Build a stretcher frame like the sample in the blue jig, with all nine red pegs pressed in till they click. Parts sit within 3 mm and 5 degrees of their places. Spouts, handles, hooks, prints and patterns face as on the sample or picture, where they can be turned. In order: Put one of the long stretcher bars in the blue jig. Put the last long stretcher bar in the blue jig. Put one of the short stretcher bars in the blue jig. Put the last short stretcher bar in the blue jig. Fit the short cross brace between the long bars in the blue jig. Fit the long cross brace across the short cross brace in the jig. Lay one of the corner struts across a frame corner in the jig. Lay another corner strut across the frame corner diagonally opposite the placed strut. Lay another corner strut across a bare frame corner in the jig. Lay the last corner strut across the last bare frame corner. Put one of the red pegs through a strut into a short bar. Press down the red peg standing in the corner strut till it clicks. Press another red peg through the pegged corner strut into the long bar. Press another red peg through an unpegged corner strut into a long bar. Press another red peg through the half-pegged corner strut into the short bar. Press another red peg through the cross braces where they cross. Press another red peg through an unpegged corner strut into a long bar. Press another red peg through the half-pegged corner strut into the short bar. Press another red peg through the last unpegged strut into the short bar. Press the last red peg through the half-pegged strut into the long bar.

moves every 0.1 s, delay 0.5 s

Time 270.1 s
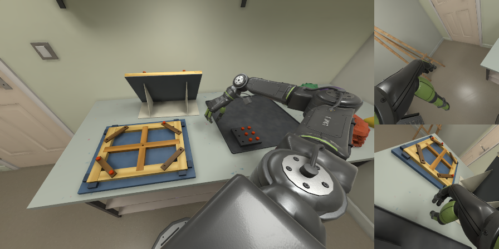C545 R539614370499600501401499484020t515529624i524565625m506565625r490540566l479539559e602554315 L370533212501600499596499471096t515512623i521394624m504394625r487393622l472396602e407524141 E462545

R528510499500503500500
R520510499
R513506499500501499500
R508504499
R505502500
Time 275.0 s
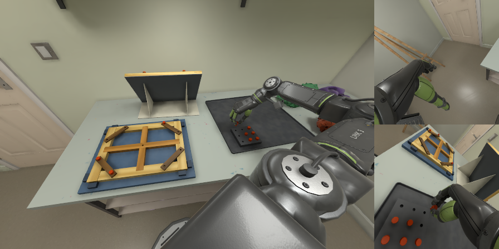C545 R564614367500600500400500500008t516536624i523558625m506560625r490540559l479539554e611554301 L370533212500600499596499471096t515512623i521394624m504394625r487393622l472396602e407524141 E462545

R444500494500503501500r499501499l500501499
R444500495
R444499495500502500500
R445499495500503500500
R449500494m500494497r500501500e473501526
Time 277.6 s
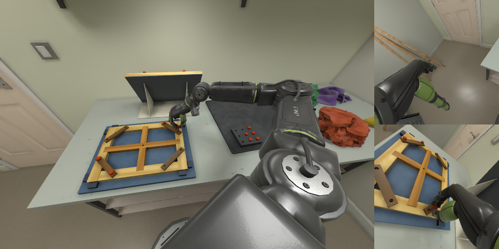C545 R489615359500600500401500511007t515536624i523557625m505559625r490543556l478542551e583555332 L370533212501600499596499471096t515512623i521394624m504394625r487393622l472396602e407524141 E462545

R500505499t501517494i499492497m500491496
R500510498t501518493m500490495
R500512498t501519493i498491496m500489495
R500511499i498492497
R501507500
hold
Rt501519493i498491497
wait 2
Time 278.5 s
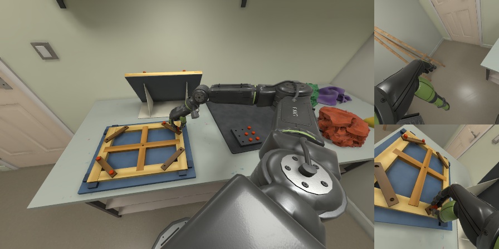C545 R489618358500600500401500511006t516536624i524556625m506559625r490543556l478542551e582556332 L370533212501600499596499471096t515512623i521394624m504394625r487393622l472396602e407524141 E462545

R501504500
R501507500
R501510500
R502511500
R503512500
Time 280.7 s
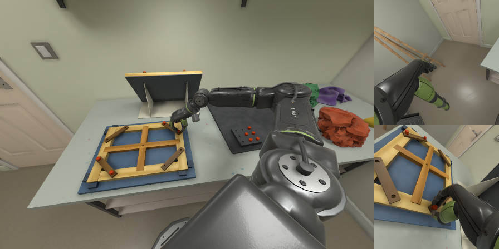C545 R490621358500600500401500511016t515532624i523561625m506564625r490543556l478542551e583557332 L370533212501600499596499471096t515512623i521394624m504394625r487393622l472396602e407524141 E462545

R555499500499502500500r500500502l500500502
R554500500500503500500i500501500r500500502
R554500500l501500502e523499466
R554500500499502499500r500500502e520502468
R554499500499502499500r500500502l500500502e517502470
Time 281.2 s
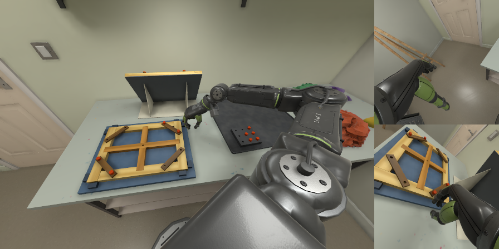C545 R509615358500600500401500514018t515530624i523563625m506563625r490541561l478540555e598555320 L370533212501600499596499471096t515512623i521394624m504394625r487393622l472396602e407524141 E462545

R554499500500502499500r500500502l500500502e513501471
R554501500500502500500
R553502500499503500500
R548505501
R541508501500502499500
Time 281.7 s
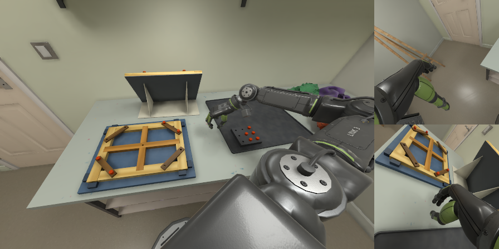C545 R539614358500600500402500518019t515530624i523564625m506564625r490540564l479540557e611553301 L370532212501600500596499471096t515512623i521394624m504394625r487393622l472396602e407523141 E462545

R532510500
R524510500
R517509501
R512506501500501500500
R507504500
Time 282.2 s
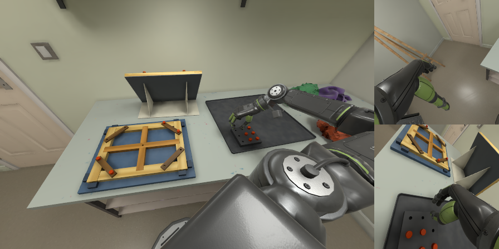C545 R567616359499600500402499522019t515530624i523564625m506564625r490540566l478540559e616554288 L370533212500600500596499471096t515512623i521394624m504394625r487393622l472396602e407524141 E462545

R504502500
R501500501500500499500
hold
hold
hold
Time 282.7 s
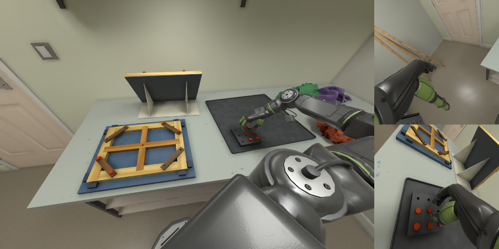C545 R580620359499600500403499524019t515530624i523564625m506564625r490540566l478540559e617555285 L370533212500600500596499471096t515512623i521394624m504394625r487393622l472396602e407524141 E462545

hold
hold
R498500501
hold
hold
hold
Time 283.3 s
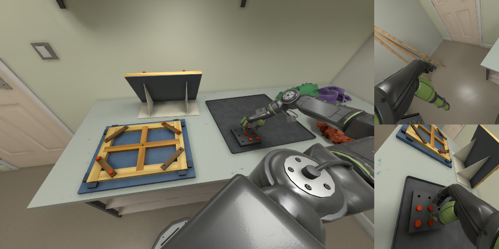C545 R581621359500600500403500524019t515530624i523564625m506564625r490540566l478540559e617555285 L370533212500600499596499471096t515512623i521394624m504394625r487393622l472396602e407524141 E462545

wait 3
R498502500
R498506500
R498510500
R499513500
R499510501
R499506501t500503500i500497500m500496500
R499503500
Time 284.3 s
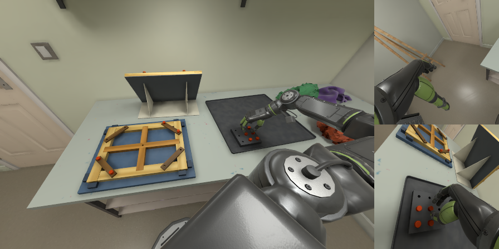C545 R581622359500600500403500524019t515530624i523564625m506564625r490540566l478540559e617555285 L370533212500600500596499471096t515512623i521394624m504394625r487393622l472396602e407524141 E462545

Ri500497500m500496500
Rt500503500i500497500m500496500
Ri500497500m500496500
Rt500500501i500496500m500498500
Rt500498500i500496500m500501500
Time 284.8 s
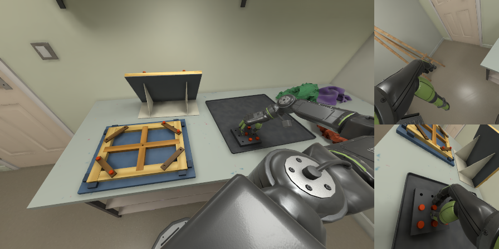C545 R580627359500600500403500524017t515531624i523563625m506562625r490540566l478540559e617556286 L370533212500600499596499471096t515512623i521394624m504394625r487393622l472396602e407524141 E462545

Ri500496500
Ri500496500
Rt500506499i500499499m500497499
Rt501509499i499499499m500496499r500500497l501500498
hold
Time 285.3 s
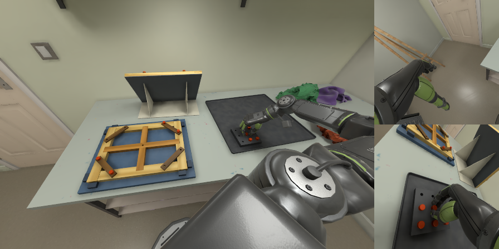C545 R580627359500600500403500524011t515532625i523558625m506559625r490540566l478540559e617556286 L370533212500600500596499471096t515512623i521394624m504394625r487393622l472396602e407524141 E462545

Ri499497499m500497499r500500497l501500497
R499500501t500507498i499495498m500495498r500500497
Rt500508497l500500498
Rr500500497l500500498
Rr500500497l500501498
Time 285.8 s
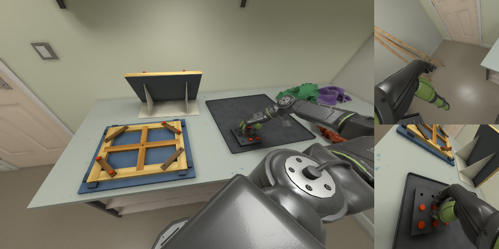C545 R580627359500600500403500524009t515534624i524557625m506559625r490540565l479540558e617556286 L370533212500600500596499471096t515512623i521394624m504394625r487393622l472396602e407524141 E462545

Rl500501498
R499498500r500501497l500501498
R499494500
R498488500l500501498
R492480500r500501499
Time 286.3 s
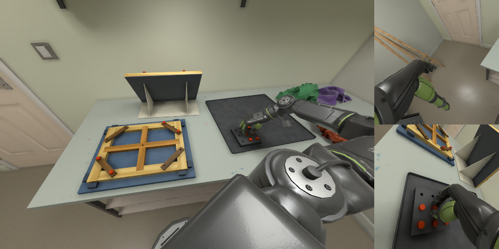C545 R581627359500600500403500524008t515534624i523557625m506558625r490540560l479540555e617556287 L370533212500600500596499471096t515512623i521394624m504394625r487393622l472396602e407524141 E462545

R483474498500501500500
R468476496
R454482494500501500500i500497499r499501499
R446489494500501500500e498498509
R445493493500502500500
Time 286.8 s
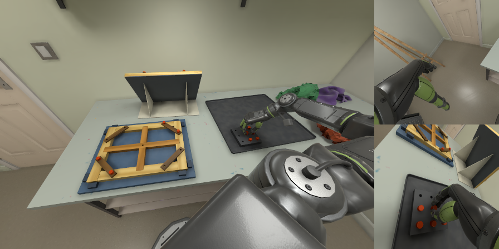C545 R580624358500600500403500524008t515534624i523556625m506558625r490541557l478541552e617555286 L370533212500600499596499471096t515512623i521394624m504394625r487393622l472396602e407524141 E462545

R445496493
R445499492
R444499493500502501500
R445500493
R445500493500502500500
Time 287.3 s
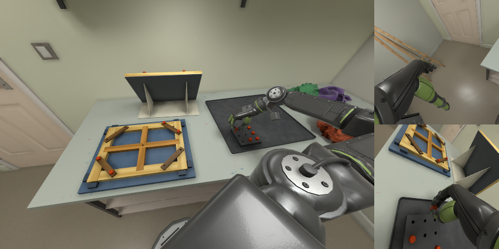C545 R559615356500600500403500526008t515534624i524557625m506558625r490542556l478542551e617553286 L370533212500600499596499471096t515512623i521394624m504394625r487393622l472396602e407524141 E462545

R445499492
R445499492500502501500
R445499493
R445500493500502500500
R445500492500502500500
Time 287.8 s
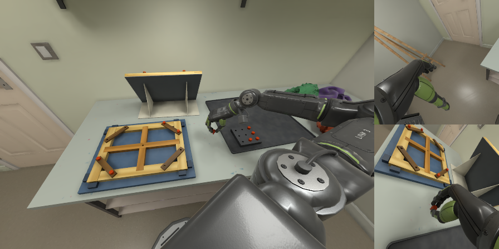C545 R531614351500600500404500529008t515534624i524557625m506558625r490542556l478542551e612551299 L370533212500600499596499471096t515512623i521394624m504394625r487393622l472396602e407524141 E462545

R445500492e458507538
R446499493500502501500e456505534
R446498493m500495497e452506531
R446499492500502500500e449506528
R446500491e446506524
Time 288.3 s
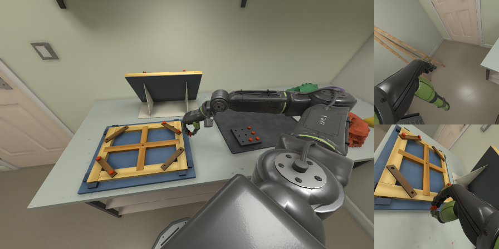C545 R501614347500600500405500531008t515534624i524557625m506558625r490542556l478542551e599555319 L370533212500600499596499471096t515512623i521394624m504394625r487393622l472396602e407524141 E462545

R447500492500502501500e447504519
R451500493e450506513
R457500493t501510497m499494498e456505509
R466501494501501500500t500509497m499495498
R475501496
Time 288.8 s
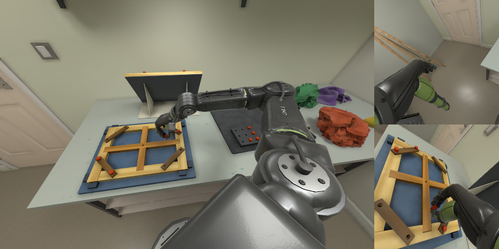C545 R472614342501600500406501534008t515534624i524557625m507558625r490542556l478542551e574558337 L370533212501600499596499471096t515512623i521394624m504394625r487393622l472396602e407524141 E462545

R483500498
R490503498500500501500
R496504499
R500503500
hold
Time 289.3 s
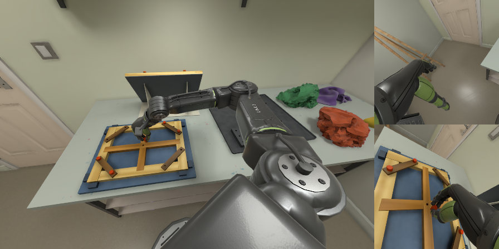C545 R449615338501600500407501536008t515534624i524557625m506558625r490542556l478542551e549561344 L370533212501600499596499471096t515512623i521394624m504394625r487393622l472396602e408524141 E462545

hold
hold
hold
hold
R503499500
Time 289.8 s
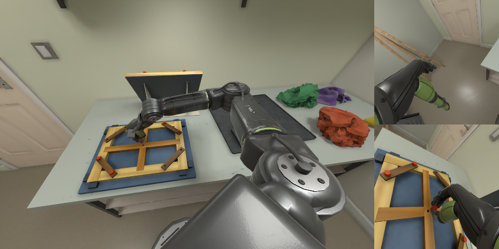C545 R445617338500600500407500536008t515534624i524557625m506558625r490542556l478542551e543562344 L370533212501600499596499471096t515512623i521394624m504394625r487393622l472396602e408524141 E462545

hold
R503499500
hold
hold
hold
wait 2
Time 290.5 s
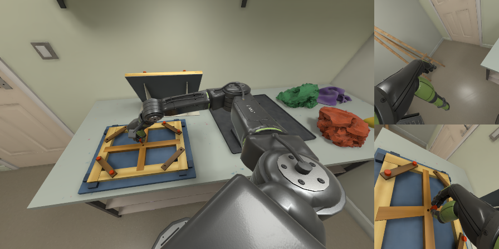C545 R445617338500600500407500536008t515534624i524557625m506558625r490542556l478542551e544562344 L370533212501600499596499471096t515512623i521394624m504394625r487393622l472396602e408524141 E462545

R502505499t501513496i499495499m500493497
R502510499t501514495i499495498m500492496
R502512499i499494498
R502511500
hold
R502502500i498494498
Rt501515495m499491496
Rt501514496
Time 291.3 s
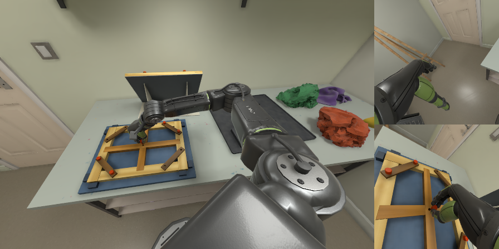C545 R446619338500600500407500536007t515535624i524557625m506558625r490542556l478542551e544563344 L370533212501600499596499471096t515512623i521394624m504394625r487393622l472396602e408524141 E462545

R501501500t501517494i498492497m500490495
R501504500t501519493i498491497m500489495
R501507501t501520493
R502510501
R503511500i498491496
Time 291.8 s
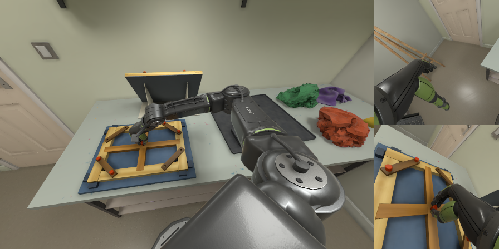C545 R446622338500600500407500536007t515535623i524557625m506558625r490542556l478542551e545565344 L370533212501600499596499471096t515512623i521394624m504394625r487393622l472396602e408524141 E462545

R504513501
R504516501
hold
R504512501t503520492m500490496
hold
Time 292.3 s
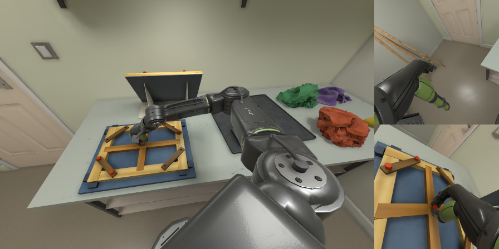C545 R446623338499600500407499536006t515536624i523557625m506558625r490542556l478542551e544566343 L370533212501600499596499471096t515512623i521394624m504394625r487393622l472396602e408524141 E462545

hold
R503509501t501510497i499495498m500494498
R503505501t499500500i500499500m499500500
R503503501t500498500i500502500m500502500e499498500
R503500501t500496500i500504500m500504500e500494501
R503495501t500496500e501494501
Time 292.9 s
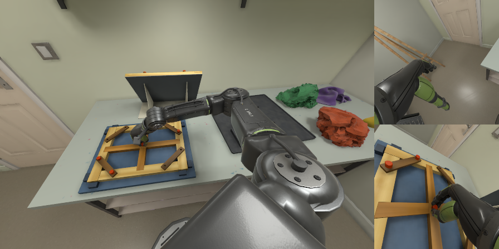C545 R446625339499600500407498536007t515536623i523557625m506558625r490542556l478542551e545567344 L370533212501600500596499471096t515512623i521394624m504394625r487393622l472396602e407524141 E462545

R503489501
R510480501t500499500
R520477501
R535481502t500499500i500501500m500501500r500500503l501498502
R548487503t500499501i500502500r500499504l501497503
R554492504t500498501r500498507l500498505
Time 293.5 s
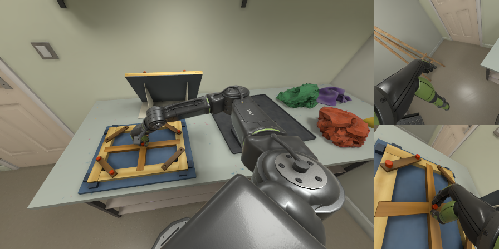C545 R447624338500600500407500536014t515532623i524561625m506562625r490542556l478542551e545565343 L370533212501600499596499471096t515512623i521394624m504394625r487393622l472396602e408524141 E462545

R555496504r500500504l500499504
R555499504r500500504
R555499504l501500502
R554499504r500500502l501500502
R554499504r500500502
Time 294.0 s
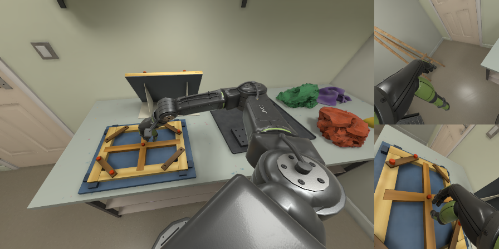C545 R461616339500600500407500536017t515531624i524563625m506564625r490542559l479540553e560561342 L370533212501600499596499471096t515512623i521394624m504394625r487393622l472396602e408524141 E462545

R554500504l500500502
R554500504r500499501
R554500504500501499500
R554500505e531493456
R554500505
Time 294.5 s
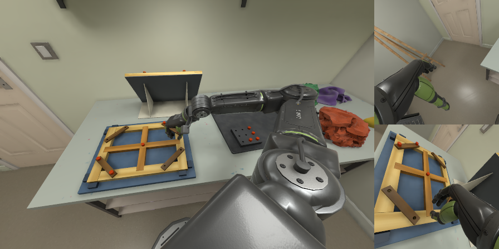C545 R489615341499600500407499536019t515529624i524564625m506564625r490541564l479539558e588557328 L370533212501600500596499471096t515512623i521394624m504394625r487393622l472396602e407524141 E462545

R554499505
R554500504
R554500504499499499500e514499461
R554500505e510503466
R553500505e507504470
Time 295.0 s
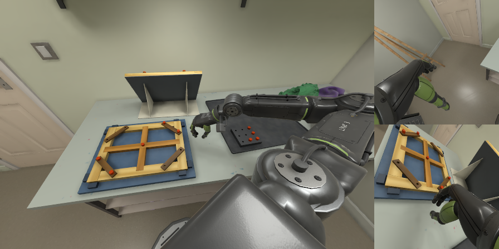C545 R518615344500600500407500537019t515529624i524564625m506564625r490540566l478539560e609552306 L370533212501600500596499471096t515512623i521394624m504394625r487393622l472396602e407524141 E462545

R553502505e506505472
R552504504
R547507504
R541510504
R532510503
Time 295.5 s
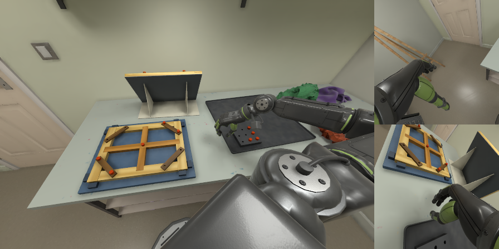C545 R547615346499600500407500537019t515529624i524564625m506564625r490540566l478539560e617551284 L370533212500600500596499471096t515512623i521394624m504394625r487393622l472396602e407524141 E462545

R524509503
R517507502
R512504502
R508502501
R504501500
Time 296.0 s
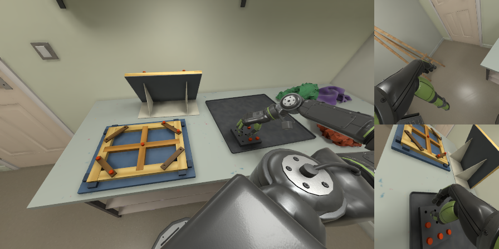C545 R573617348499600500407499537019t515529624i524564625m506564625r490540566l478539560e619553273 L370532212500600500596499471096t515512623i521394624m504394625r487393622l472396602e407523141 E462545

R501501500
R500500501
hold
hold
hold
